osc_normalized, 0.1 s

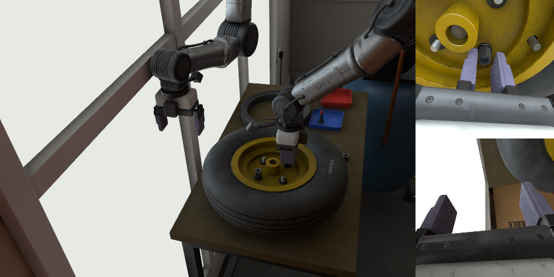R 420 -314 252, 0 0 -100, 0 100 0, 94. L 322 -49 120, 0 0 -100, -100 0 0, 23. Camera 1198 94 837, -74 -32 -59, -33 94 -10

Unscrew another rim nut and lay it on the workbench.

[0.000, 0.000, 0.000, 0.000, 0.000, 0.000, -1.00, 0.001, -0.001, -0.014, 0.000, 0.000, 0.000, 0.52]
